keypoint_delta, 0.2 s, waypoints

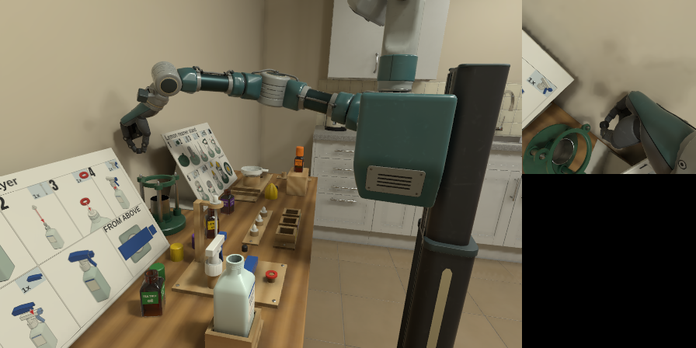R -352 174 869, 3 99 16, -99 0 15, 3, tips 15 35 124, 16 60 125, 7 45 62, -10 43 56, -22 41 51. Base. Camera 420, 1 27 96, 100 -3 0

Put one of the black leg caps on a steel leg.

R497542505496500502505499501t501511497i502489496m500500500r500500500l500500500 B500500500
